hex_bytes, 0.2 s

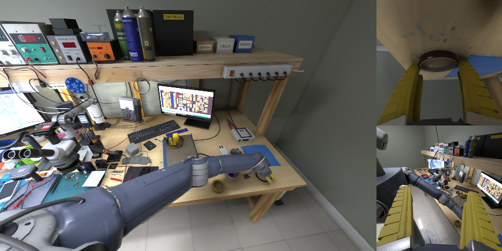R 327 100 143, -92 13 36, 38 14 92, 110. L 474 722 482, 57 79 24, -39 1 92, 80. Camera 740, 0 59 80, 100 0 0

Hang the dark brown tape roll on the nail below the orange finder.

8008008008008008000028008008008008008005BD
